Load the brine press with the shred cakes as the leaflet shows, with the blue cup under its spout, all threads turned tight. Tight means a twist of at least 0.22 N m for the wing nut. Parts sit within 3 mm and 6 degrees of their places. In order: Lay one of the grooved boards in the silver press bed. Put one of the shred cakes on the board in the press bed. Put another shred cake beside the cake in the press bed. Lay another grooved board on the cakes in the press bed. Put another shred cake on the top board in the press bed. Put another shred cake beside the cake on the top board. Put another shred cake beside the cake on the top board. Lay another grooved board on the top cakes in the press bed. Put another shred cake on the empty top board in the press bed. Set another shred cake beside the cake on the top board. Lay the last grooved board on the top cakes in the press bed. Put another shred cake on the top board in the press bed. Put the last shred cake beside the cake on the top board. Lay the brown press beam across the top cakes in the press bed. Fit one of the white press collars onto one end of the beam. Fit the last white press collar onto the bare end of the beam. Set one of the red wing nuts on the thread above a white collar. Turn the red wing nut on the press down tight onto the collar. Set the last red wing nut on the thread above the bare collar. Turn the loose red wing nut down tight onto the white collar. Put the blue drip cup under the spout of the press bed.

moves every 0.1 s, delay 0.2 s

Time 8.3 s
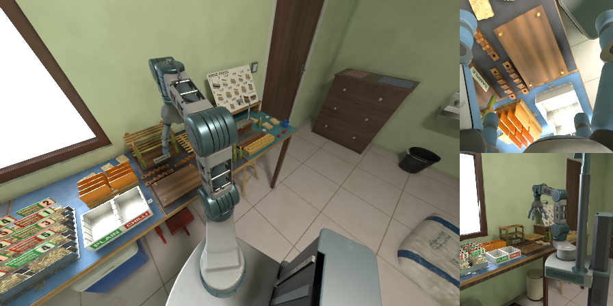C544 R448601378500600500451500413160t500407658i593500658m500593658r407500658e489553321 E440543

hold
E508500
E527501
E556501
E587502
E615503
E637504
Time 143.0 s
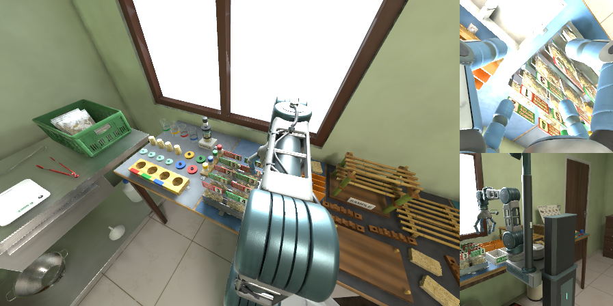C546 R539617335500600499411500545088t500446657i553500657m500553657r447500657e516552266 E525545

R542522532500512500500t500498501i503500501m500503501r497500501
R544522533501512500500t500494501
R545522533501512500500
R545522533501513499500
R545522534501513499500
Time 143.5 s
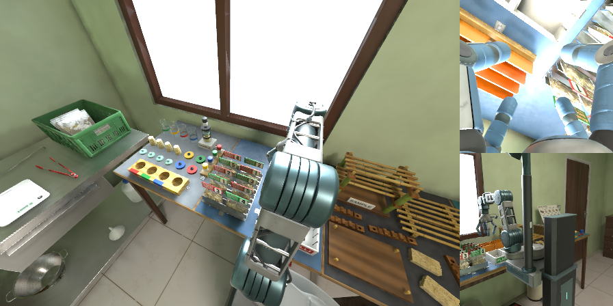C546 R562629353500600499423500564086t500447658i552500658m500552657r448500658e529556287 E525545

R544522534501513500500
R545522534501512500500e534523538
R545523533501512500500
R544523533501513499500
R545522534501513499500
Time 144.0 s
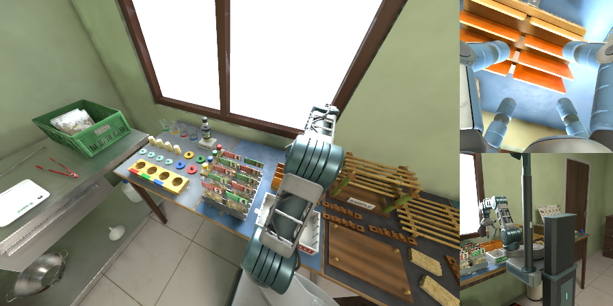C546 R583640369499600499438501579087t500447657i553500658m500553657r447500658e547566308 E525545

R545522534501513500500
R544523533501512500500
R542524532501512499500
R538524530501511499500
R527521522501508500500
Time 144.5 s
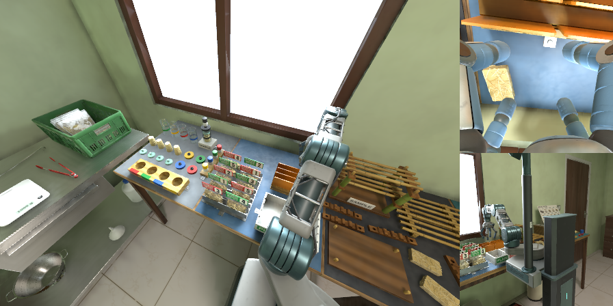C546 R606652387500600499458501591087t500447657i553500658m500553657r447500658e568583327 E525545

R516517512501504500500
R506509505
R501503502
hold
hold
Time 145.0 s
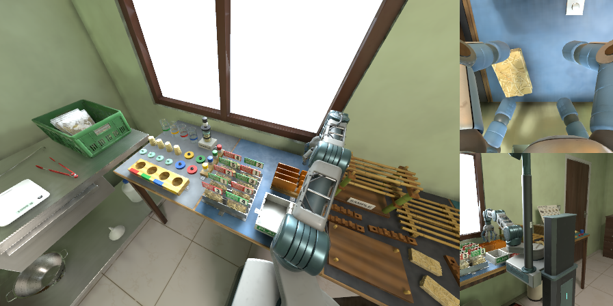C546 R615660393500600499465501594087t500447657i553500658m500553657r447500658e577592332 E525545

R500507501
R500516502500501500500e499510502
R500520502
R500518502
R500515501
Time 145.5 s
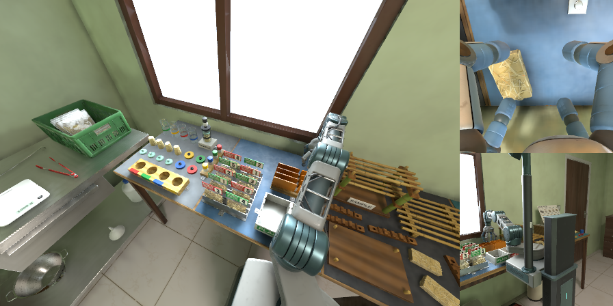C546 R615665394500600499466501594087t500447657i553500658m500553657r447500658e577594333 E525545

R500512500
R500506500
R500502500
hold
hold
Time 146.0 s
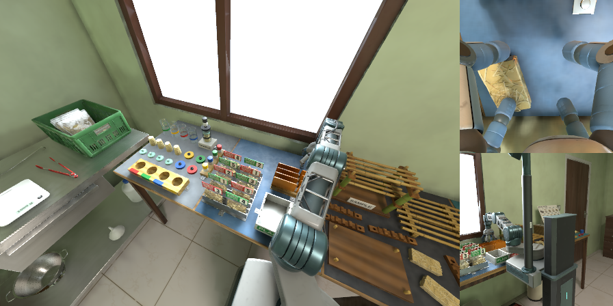C546 R615670394500600499466501594087t500447657i553500658m500553657r447500658e578596333 E525545

R491500500
R482500501
R475500501
R475500501r501500499
R477500501r502500499
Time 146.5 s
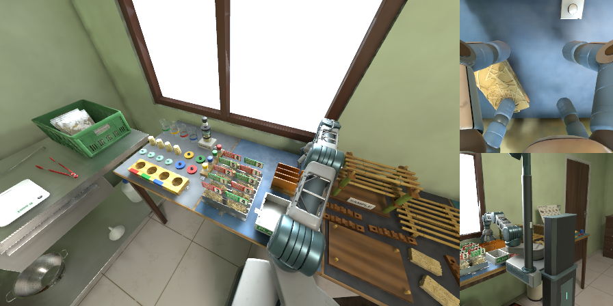C546 R608670394500600499466501594087t500447657i553500658m500553657r445500658e573594333 E525545

R480500501
R487500500r503500500
R496499500r503500500
R500495500r503500500
R500492500r503500500
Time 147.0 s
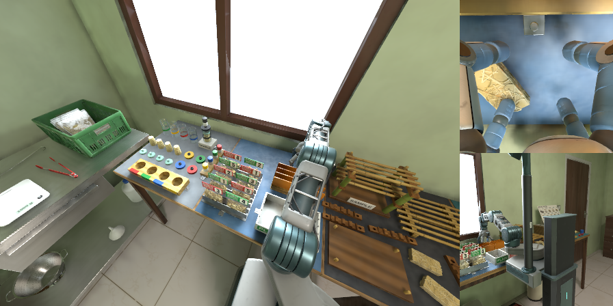C546 R600670395500600499466501594087t500447657i553500658m500553657r446500657e567591332 E525545

R500493500
Rr500500501
Rr499500500
hold
R500498500500501500500e499502500
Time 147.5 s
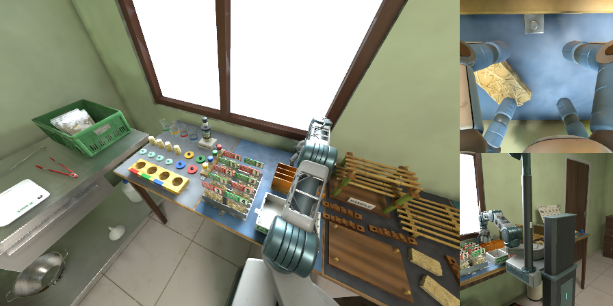C546 R600668395500600499466501594087t500447657i553500658m500553657r448500658e567591332 E525545

R501489499500503500500e499499499
R503479498500507500500e500495497
R507475495500518500500
R511477493500529500500
R513482491500535500500
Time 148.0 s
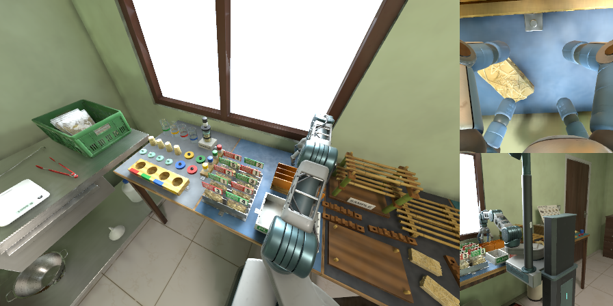C546 R602661394500600499479501598087t500447657i553500658m500553657r447500657e567589331 E525545

R514486490500538500500
R514488489500540500500e505499494
R513489490500538500500e505501496
R510492493500529500500
R507495495500520500500
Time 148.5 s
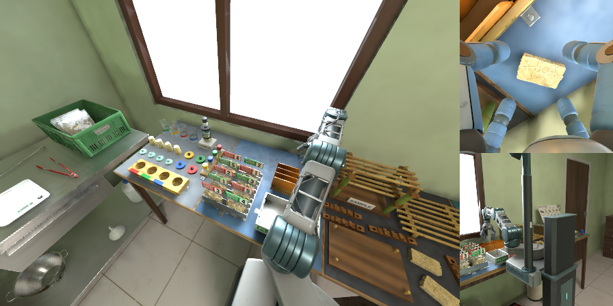C546 R609653389500600500547500588087t500447657i553500658m500553657r447500657e570587328 E525545

R504497497500510500500
hold
hold
hold
R503510506
R506521511
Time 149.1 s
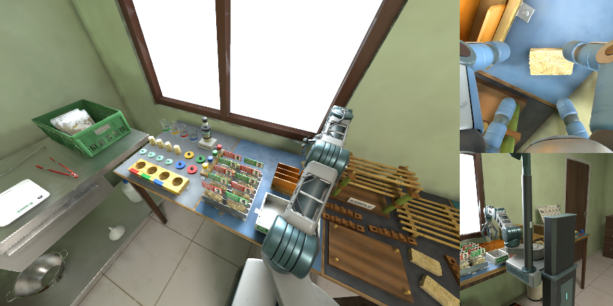C546 R610651387500600500562500578087t500447657i553500658m500553657r447500657e571586327 E525545

R508531516500499500500
R508535516
R506533511
R503529505e503516504
R501524501e501513503
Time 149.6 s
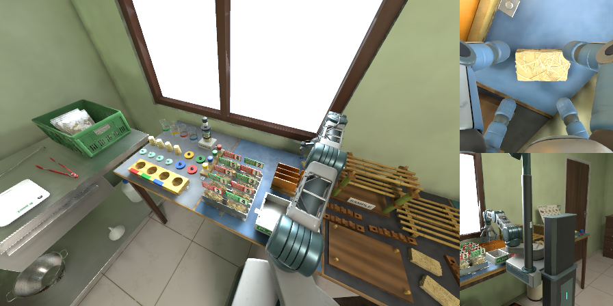C546 R614665394500600499561501579087t500447657i553500658m500553657r447500657e576596333 E525545

R500519500e500510502
R500511500
hold
hold
hold
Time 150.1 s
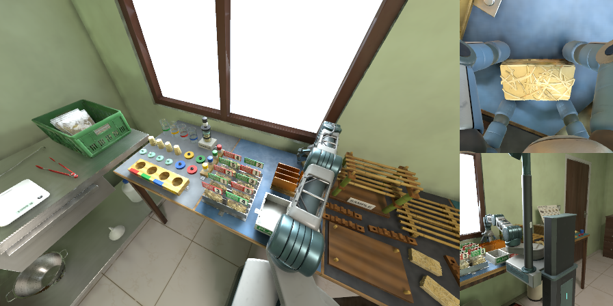C546 R614674395500600500561500579087t500447657i553500658m500553657r447500657e577600334 E525545

Rt500506500i494500500m500494500r506500500
Rt500502500i497500500m500497500r502500500
Rt500505499i491500499m500492499r508500499
Rt500509498i484500497m500485497r514500497
Rt500511498i482500496m500483497r517500497
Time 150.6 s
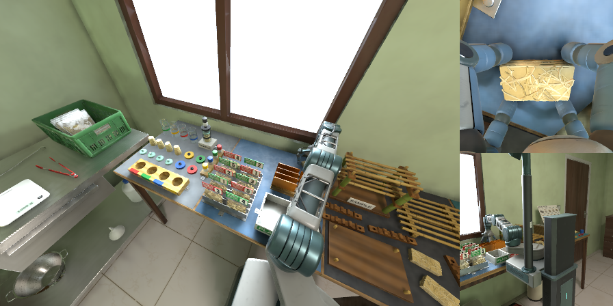C546 R614674395500600500561500579079t500451657i550500658m500549657r451500657e576600334 E525545

Rt500511498i484500496m500485497r515500497
R500498500t500510498i486500497m500487497r513500497
R500490500i487500497m500488497r512500497
R500479500t500508499
R500464500t500505500i493500499m500493499r507500499
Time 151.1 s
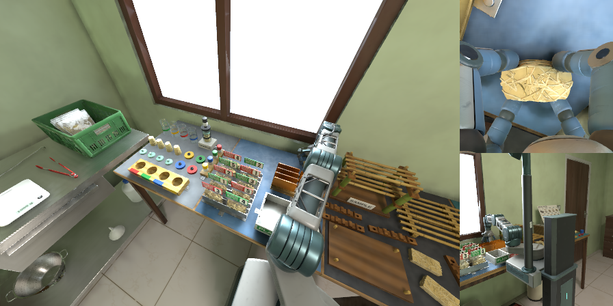C546 R614673394500600500561500579057t500461656i536500655m500537656r463500656e576600333 E525545

R499452498500499500500t500503501i496500500m500496500r504500500
R497446491t500502500i498500500m500497500r503500500
R493448482499498500500t500502500i498500500m500497500r503500500e490465486
R487454470499496500500t500502500m500497500r503500500
R483462461500495500500t500502500i497500500m500497500r502500500
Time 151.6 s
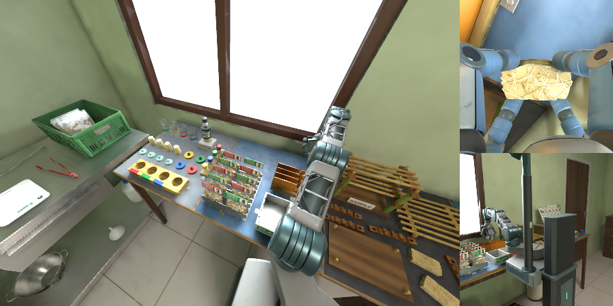C546 R613649391500600500560500580059t500461657i539500657m500539657r461500657e574587329 E525545

R480470454500494500500i497500499m500497499
R479476450499493501500t500502499m500497499r503500499
R479479449499493501500i497500499r503500499
R479480449499494500500
R478479449499494500500t500502500r503500499
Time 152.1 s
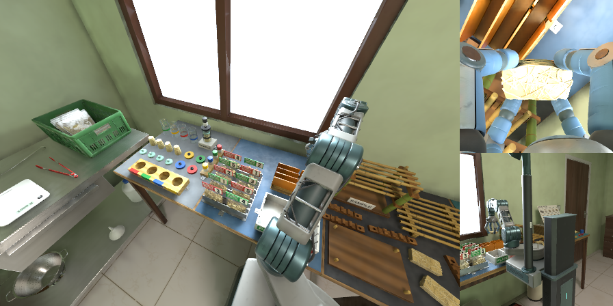C546 R601632364500600501550499587063t500459657i541500658m500542658r459500658e558567309 E525545

R478479449498494500500
R479479449498494500500i497500500m500497499
R479479449499493501500
R479480450499493501500
R481482454499494500500
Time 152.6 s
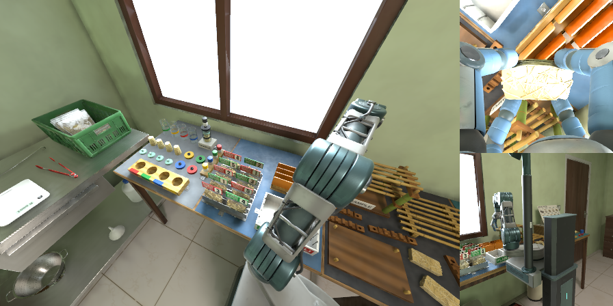C546 R591622340500600501540499592065t500458658i542500658m500542658r458500658e541555287 E525545

R485486466498496500500
R490490477498497501500
R496496489
hold
hold
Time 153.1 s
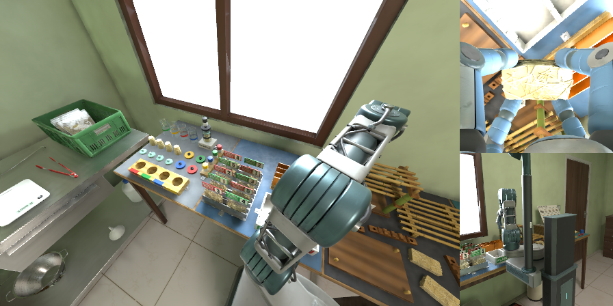C546 R584615323500600500533500594065t500458658i542500658m500542658r458500658e530552276 E525545

hold
hold
hold
hold
hold
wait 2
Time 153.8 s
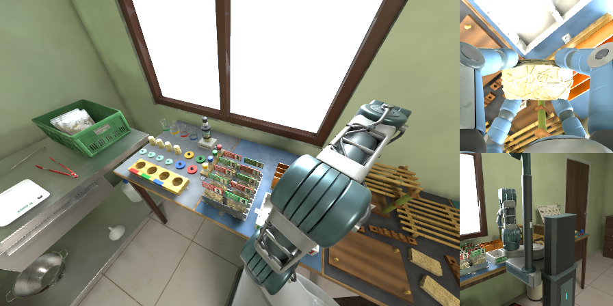C546 R584615323500600499533501594065t500458658i542500658m500542658r458500658e530552276 E525545

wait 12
B499500498
B494500492
B486500482
B477501471
R500499498 B469501461
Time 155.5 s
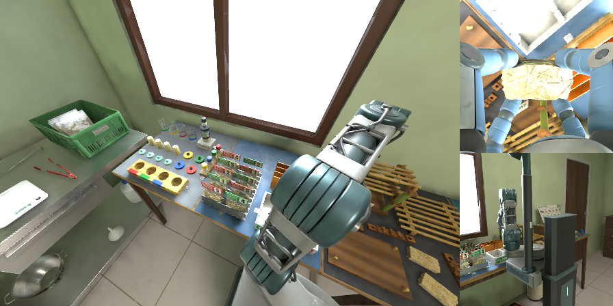C546 R584615323500600499533501594065t500458658i542500658m500542658r458500658e530552276 E525545

R501499499 B462502453
B456502445
B450503438
B446503433
R500499499 B442504428
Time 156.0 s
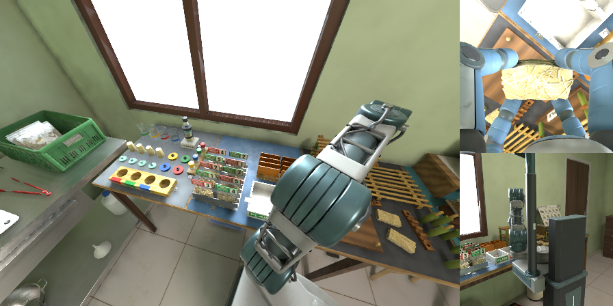C546 R585615323500600499533501594065t500458658i542500658m500542658r458500658e530552279 E525545

B440504425
R500500499 B439504423
B438504424
B439505424
B442504427
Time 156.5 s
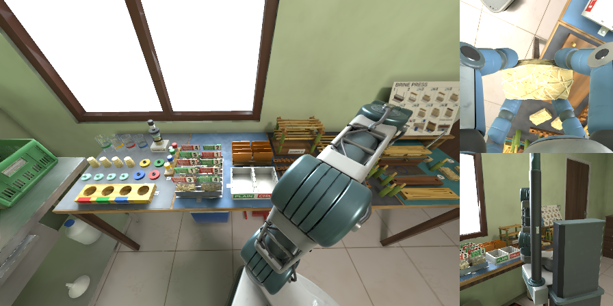C546 R585615323500600499533501594065t500458658i542500658m500542658r458500658e530552279 E525545

B445504433
B449503438
B454503443
B461503452
B468502461
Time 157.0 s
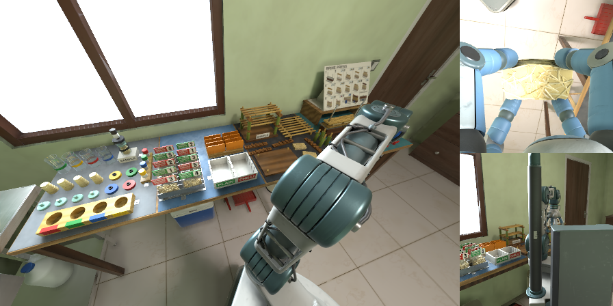C546 R585615323500600499533501594065t500458658i542500658m500542658r458500658e530552277 E525545

R500500501 B476501472
R499500501 B484501481
B492501489
B500501494
R500500501 B508501492
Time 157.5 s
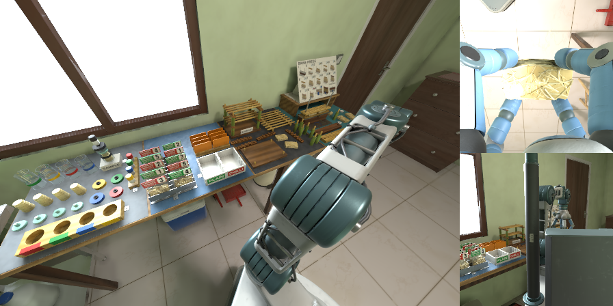C546 R585615323500600499533501594065t500458658i542500658m500542658r458500658e530552277 E525545

B516501484
B524500474
B532500465
B539499460
B545498455
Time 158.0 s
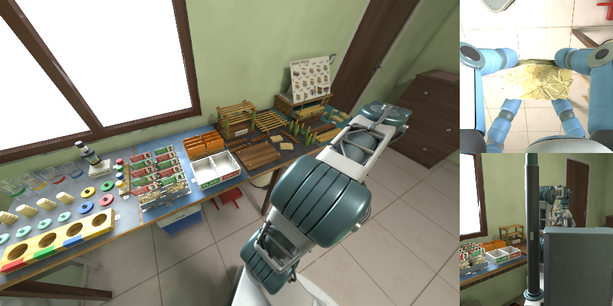C546 R585615323500600499533501594065t500458658i542500658m500542658r458500658e530552277 E525545

R501500500 B550498450
B556497448
R501500500 B561496444
B564496441
B566496441
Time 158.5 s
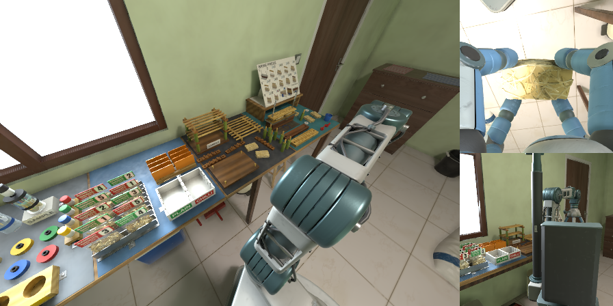C546 R585615323500600499533501594065t500458658i542500658m500542658r458500658e531552277 E525545

B569495440
B570495439
B570495441
B569495444
B567495445
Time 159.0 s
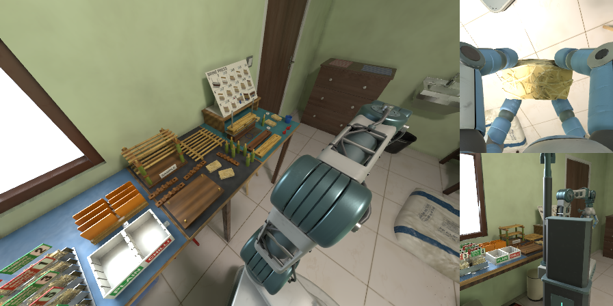C546 R585615323500600499533501594065t500458658i542500658m500542658r458500658e530552276 E525545

B564496448
B560496452
B556496456
B551497460
B545497466
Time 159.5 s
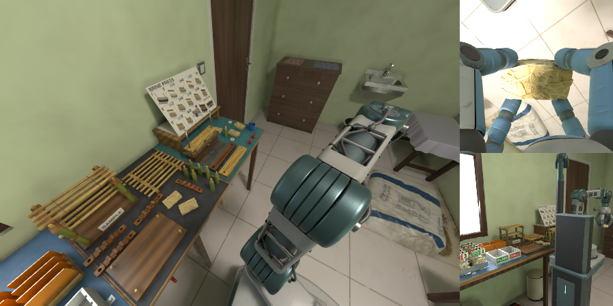C546 R585615323500600499533501594065t500458658i541500658m500543658r458500658e528552274 E525545

B538498470
B531498476
R499499499 B524498482
B517499489
B509499496
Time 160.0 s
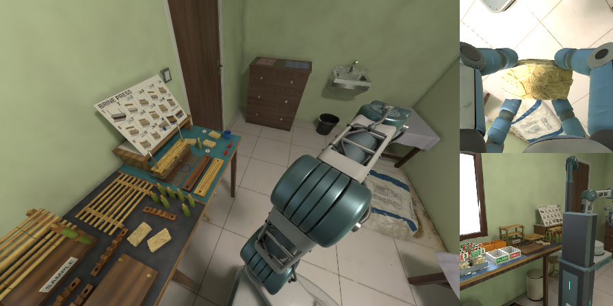C546 R585615323500600499534501594065t500458658i541500658m500543658r458500658e530552276 E525545

B504499502
B507499509
B515499519
B525500532
R500500502 B533500547
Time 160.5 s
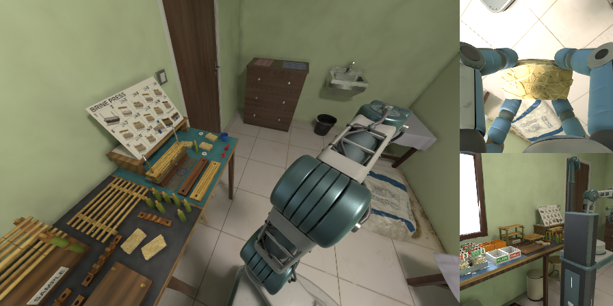C546 R585615323500600499533501594065t500458658i541500658m500543658r458500658e530552277 E525545

R499500501 B540501559
R499500501 B546503568
B551504575
R499500501 B556505578
B559505581
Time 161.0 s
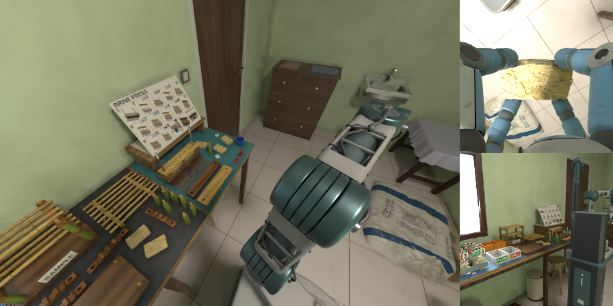C546 R584615323500600499533501594065t500458658i541500658m500543658r458500658e530552277 E525545

B562506583
B563506583
B563506581
B561506577
B559506573
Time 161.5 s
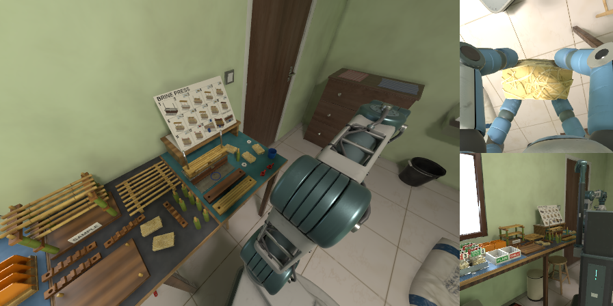C546 R584615323500600499533501594065t500458658i541500658m500542658r458500658e530552276 E525545

B555505567
B550505559
B544504552
B537504543
B530503533
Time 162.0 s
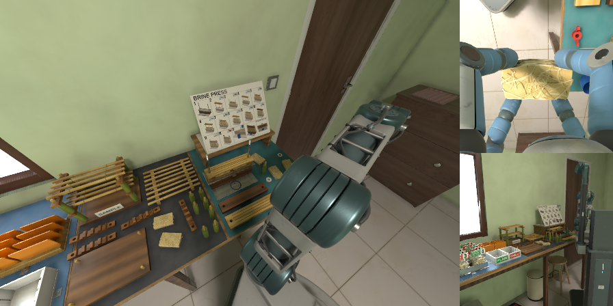C546 R584615323500600499533501594065t500458658i541500658m500542658r458500658e530552276 E525545

B522502522
R501499499 B513502512
hold
R501499498
hold
